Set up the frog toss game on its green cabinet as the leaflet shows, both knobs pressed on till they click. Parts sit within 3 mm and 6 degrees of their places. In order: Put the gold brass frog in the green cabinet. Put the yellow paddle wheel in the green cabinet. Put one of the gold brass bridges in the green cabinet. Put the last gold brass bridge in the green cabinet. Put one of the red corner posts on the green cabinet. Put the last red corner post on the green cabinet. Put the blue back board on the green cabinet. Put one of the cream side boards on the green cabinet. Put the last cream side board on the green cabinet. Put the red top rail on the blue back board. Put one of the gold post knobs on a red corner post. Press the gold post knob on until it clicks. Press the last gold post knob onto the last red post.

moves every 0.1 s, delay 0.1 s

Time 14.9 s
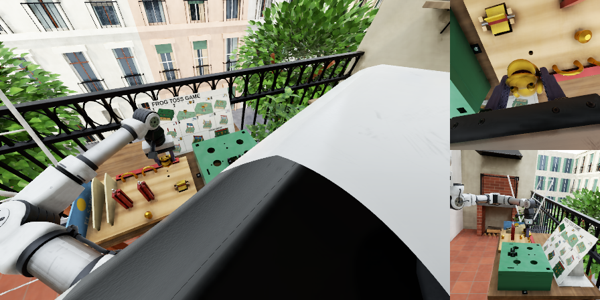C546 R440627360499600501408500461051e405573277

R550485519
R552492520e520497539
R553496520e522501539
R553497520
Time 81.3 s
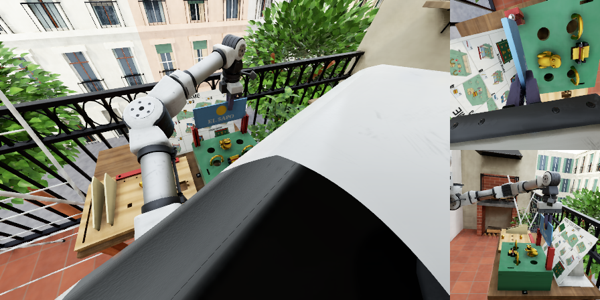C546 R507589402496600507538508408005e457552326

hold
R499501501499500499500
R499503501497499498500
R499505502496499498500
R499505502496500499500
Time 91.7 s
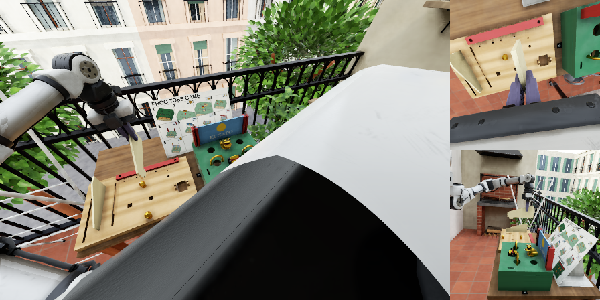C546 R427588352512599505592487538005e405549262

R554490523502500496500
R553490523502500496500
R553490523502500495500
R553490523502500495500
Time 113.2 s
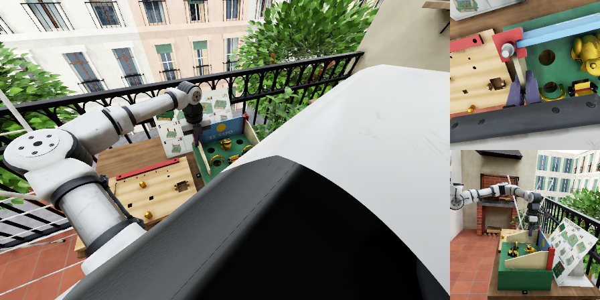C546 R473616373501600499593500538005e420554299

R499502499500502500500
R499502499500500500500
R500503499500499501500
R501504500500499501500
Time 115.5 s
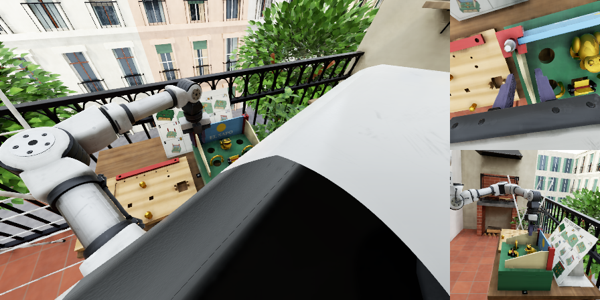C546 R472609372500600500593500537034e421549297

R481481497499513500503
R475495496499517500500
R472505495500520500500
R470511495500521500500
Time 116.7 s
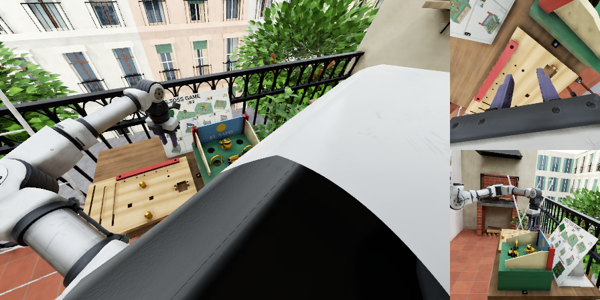C546 R440613367500600499593500463043e409559282

R471514495500521500500
R471514495500521500500
R471514496500520500500
R471514495500520500500
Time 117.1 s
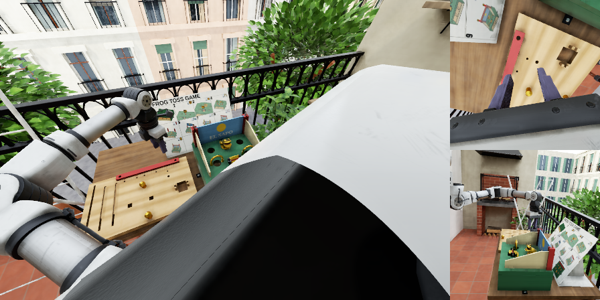C546 R429619365500600499578499438043e406563277

R471513495500520501503
R471513495500520501500
R471514496500520500505
R472515496500519500500
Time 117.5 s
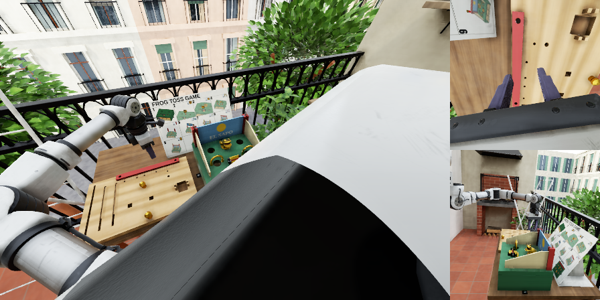C546 R417624363499600498558499419048e404567274

R475516496500518500500
R482519497500513500500
R489520498500508500500
R495514500
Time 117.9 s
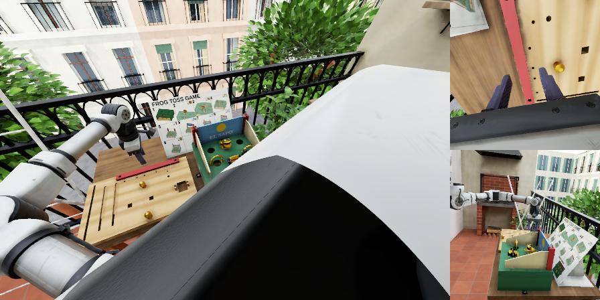C546 R408631362499600498539499408048e404571272

R498506500
hold
hold
R501510501
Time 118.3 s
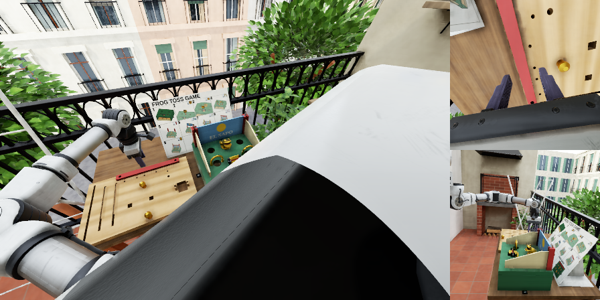C546 R407634362499600499538499407048e404572272

R501522503501500500500
R501533505
R501536505501500500500
R501532503e502520504
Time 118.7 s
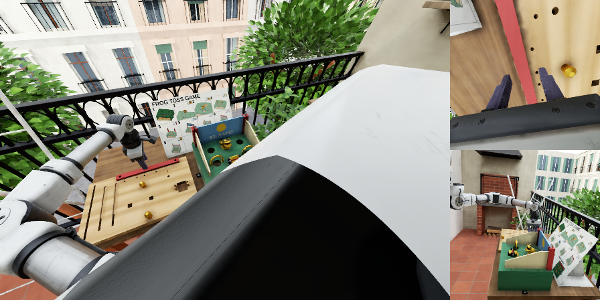C546 R407643363499600499538500407048e404578273

R500523502
R500512501
hold
hold
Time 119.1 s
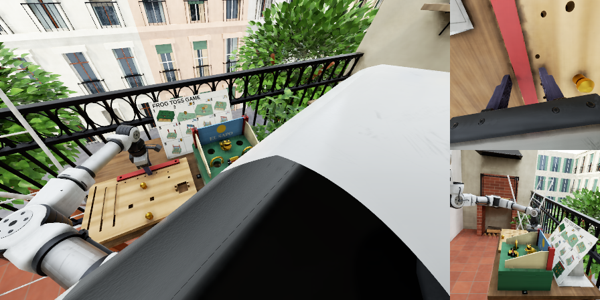C546 R407653364499600500538500407048e404584274

R500499500501500500460
R500499500501500500460
R500500500500500500460
hold
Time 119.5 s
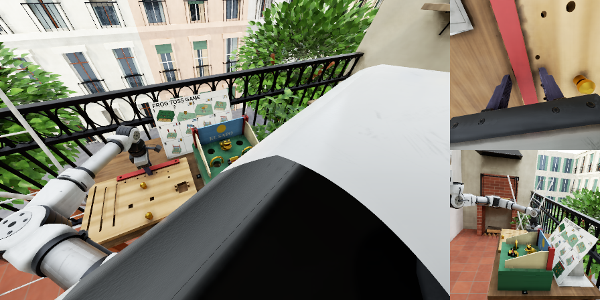C546 R407653364499600500538501407048e404584273

hold
R500500500500500500462
hold
hold
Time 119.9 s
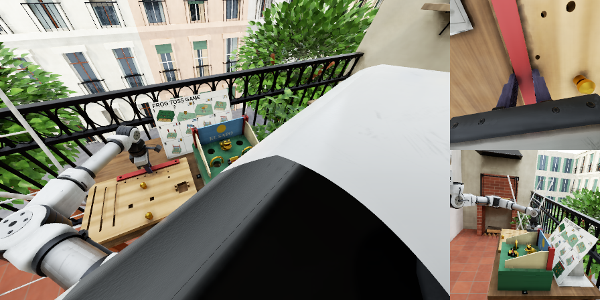C546 R407653364499600500538500407025e404584274

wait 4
R500488500
R500475500
R500459500
R500450499
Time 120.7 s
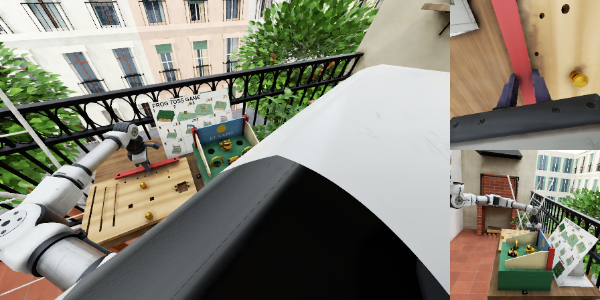C546 R407644364499600500538501407025e404579273

R499443500
R499442500
R500442500
R502443500
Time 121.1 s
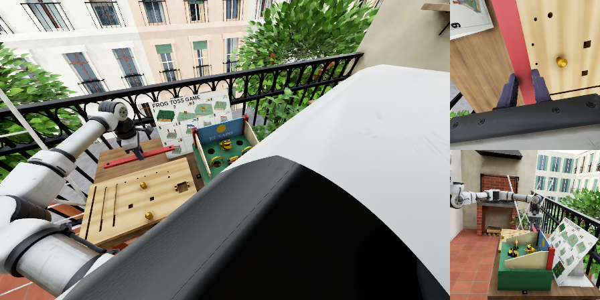C546 R407621364499600500538501407025e404567273

R509444503499500500500
R517447506498500500500
R529455512497500499500
R539465515497500499500
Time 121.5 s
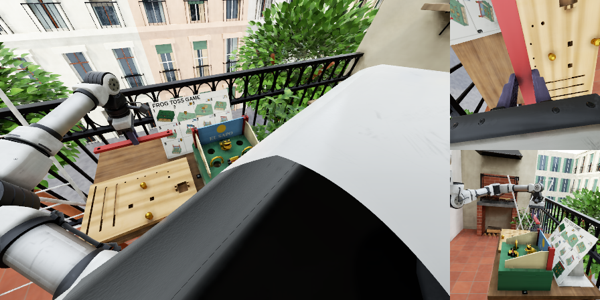C546 R414600366499600498538499407025e408556277

R548479519496500498500
R551489520496500498500
R553495521496500498500
R554497521496500498500
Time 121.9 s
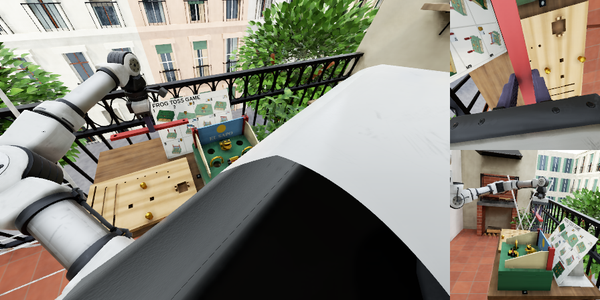C546 R434594374502600493538493408025e415552290

R555499521496500498500
R554499522496500498500
R554499521496500498500
R554498521496500498500
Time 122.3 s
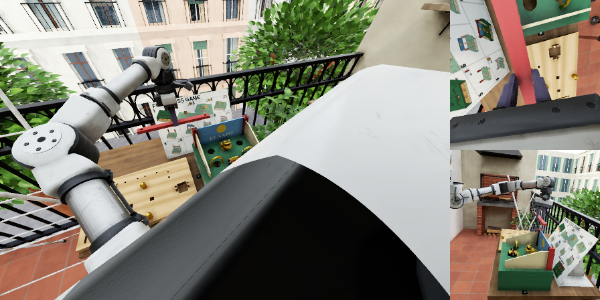C546 R456593383505599487538486408025e426552305

R555499521495500498500
R554499521495500499500e543494532
R554499521496500499500e545494530
R553498521497500498500
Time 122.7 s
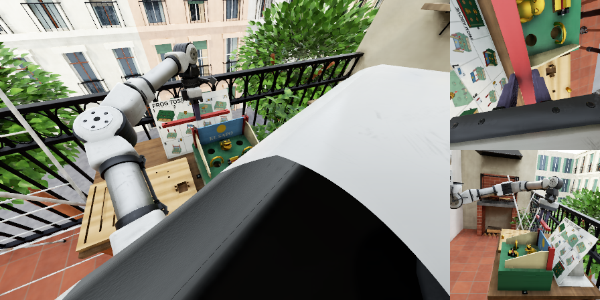C546 R478592391507598481537480410025e443551318

R550500520497500498500
R544502518497500498500
R531508512498500499500
R518514506
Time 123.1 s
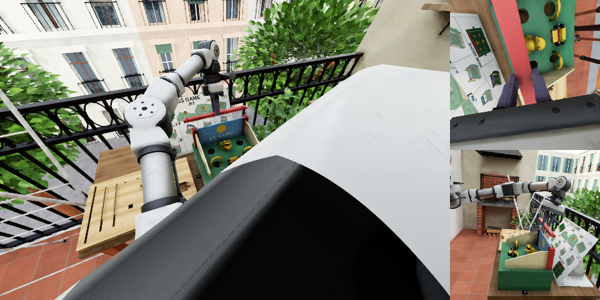C546 R495593398509597477537475410025e460554328

R506512503
R502505501500500500500
hold
hold
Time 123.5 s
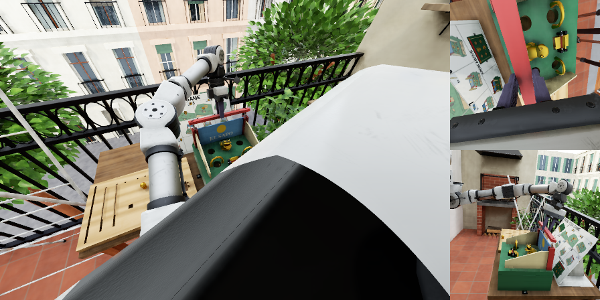C546 R497597399509597476537475411025e461555328

hold
R499504502495500498500
R499509503491500496500
R500512503492500497500
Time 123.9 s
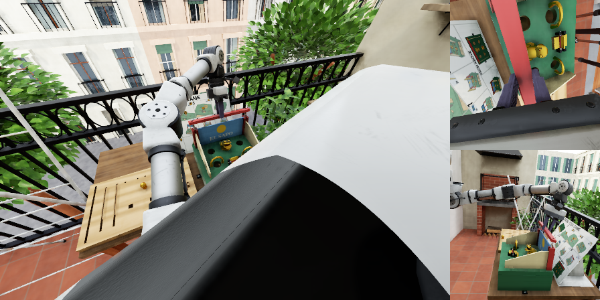C546 R497598399512595471536468412025e466557331

R500510502
R500507502
R500506503
R500507502
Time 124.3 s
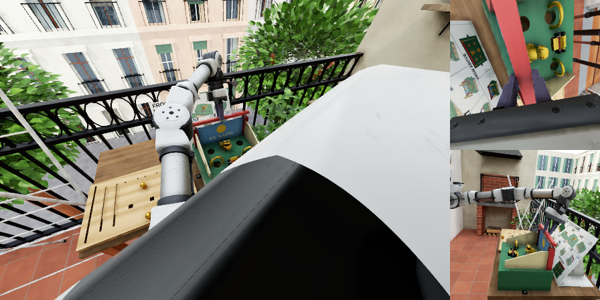C546 R497601400513594468536466413025e469560332

R499506501
R497506499501499501500
R496506498502499502500
R498507499508500504500
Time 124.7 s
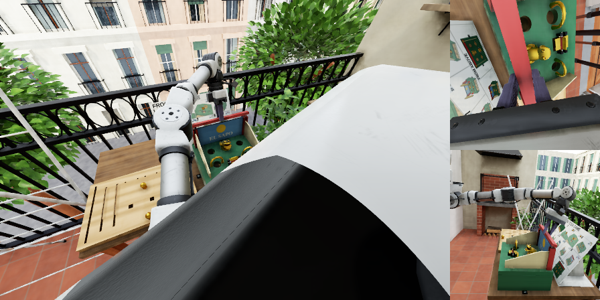C546 R496602400512595470537468413025e466560331

R501508499514500506500
R502507498517500507500
R501503498517500506500
R501504498513500506500
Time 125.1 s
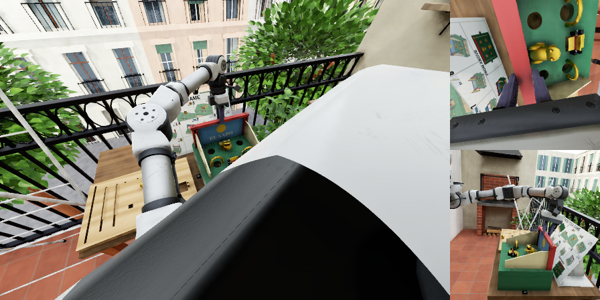C546 R497605400503599490538490408025e453556325

R501506499510500504500
R500505500506500502500
R500505500
hold
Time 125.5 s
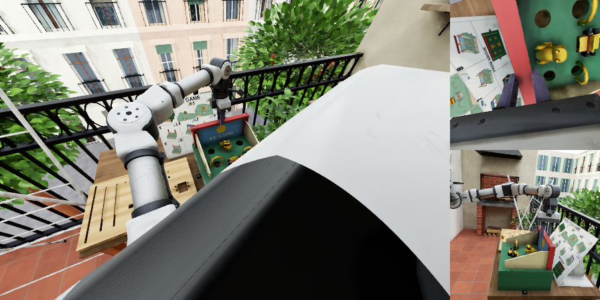C546 R497605400499600501538501408025e449554323

hold
R500505501499500499523
hold
hold
R500505500
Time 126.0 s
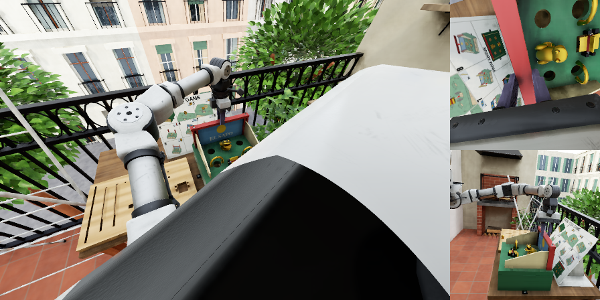C546 R497606400499600500538500408039e449554323

hold
R500499499500500500500
hold
hold
R499488500
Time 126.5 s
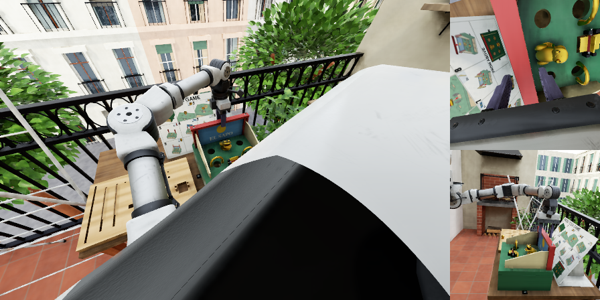C546 R497606399500600500538500408048e449554323

R497475499
R490464494500502500500
R479464487500504500500
R465475478500506500500
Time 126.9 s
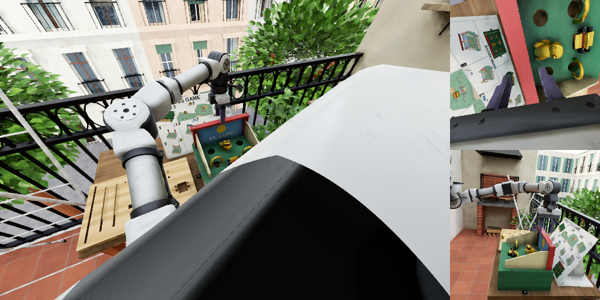C546 R494596398500600500537500407048e447549320

R456490471500507500500
R451503467500508500500
R451508467500508500500
R451511467500509500500
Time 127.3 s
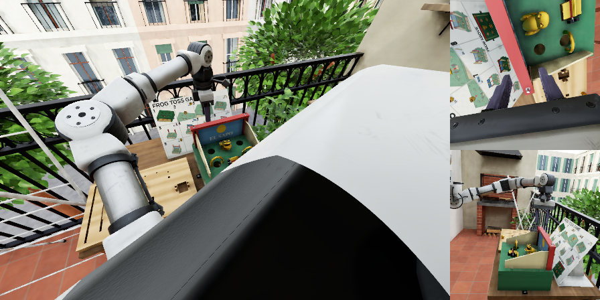C546 R477593386499600500527500404048e430547306

R452511467500509500500
R451511467499508500500
R451511467499508500500
R451511467499508500500
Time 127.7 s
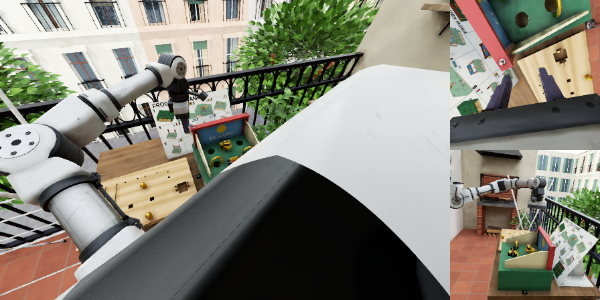C546 R457597373499600500516500401048e416550290

R451511467500509500500
R451510467500508500500
R451510467500508501500
R452511468500508501500
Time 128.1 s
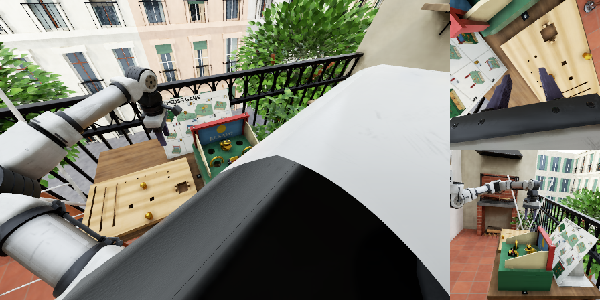C546 R438602360499600500504500400048e406554272

R452514468500508500500
R454520469499508500500
R457528471499507500500
R466538477500506501500
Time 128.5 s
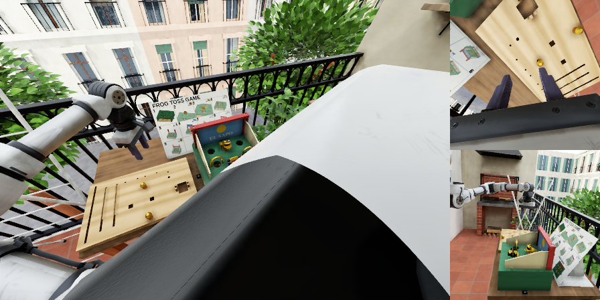C546 R419608347499600500493500400048e402560256

R474548483500505500500
R485554490
R492554495
R498545498
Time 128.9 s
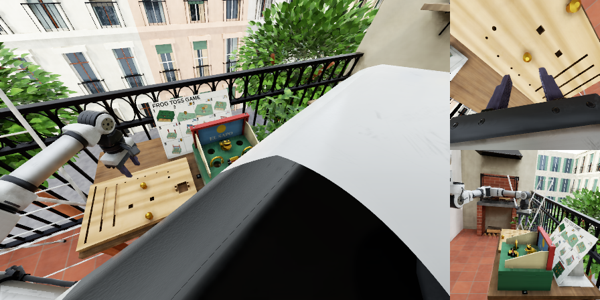C546 R409628341500600500487500401048e400570250

R500533500
R501517500
R500506500
R500500500
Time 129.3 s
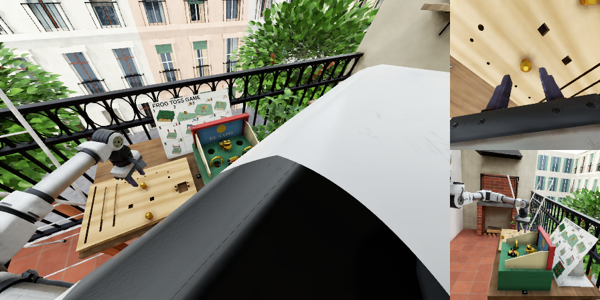C546 R409639340499600500487500401048e400575250

hold
hold
R500508500
R500517499500501501500
R501524499
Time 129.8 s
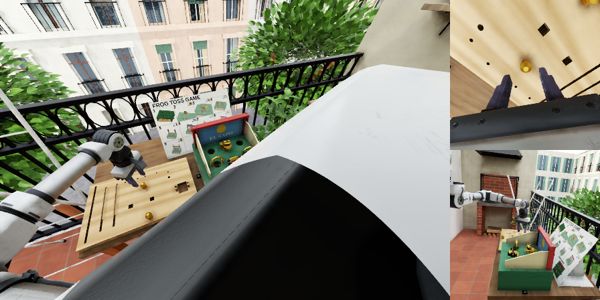C546 R409641340499600500487500401048e400576250

R501525499
R500523499
R500518500
R500510500
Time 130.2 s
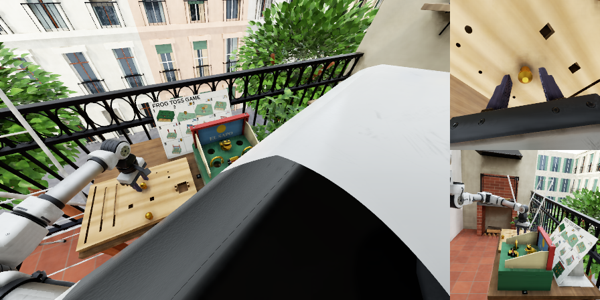C546 R409651340498600500486500401048e400580250

hold
hold
R500499500500500500460
R500500500500500500460
R500500500500500500460
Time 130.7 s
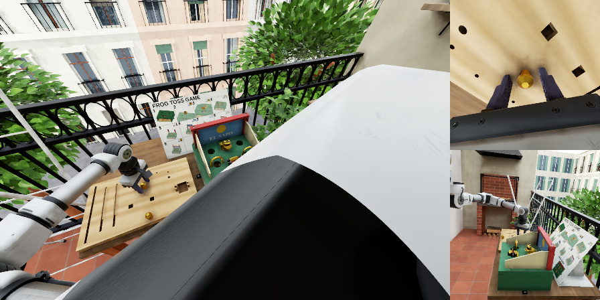C546 R409652340498600500486500401048e400581250

hold
R500500500500500500465
hold
hold
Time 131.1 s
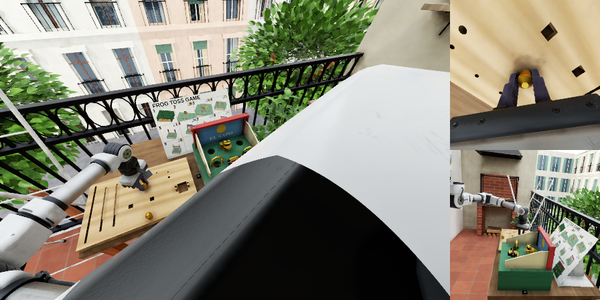C546 R409652340498600500486500401023e400581250

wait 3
R500488500
R500475500
R500459500
R500450500
